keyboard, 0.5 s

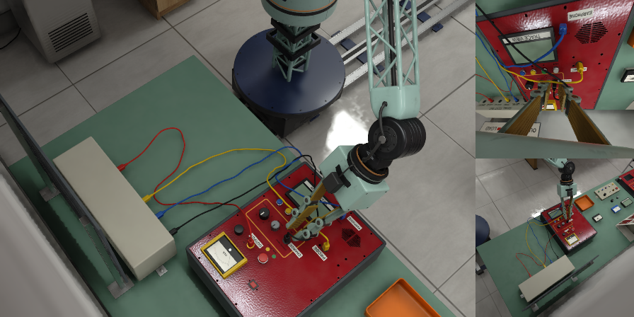R 153 1202 511, -49 85 -21, 39 0 -92, 21. Base. Camera 1356, 1 87 50, 100 -1 0

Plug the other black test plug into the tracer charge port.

> d23 r74 w50 i2 l7 z49
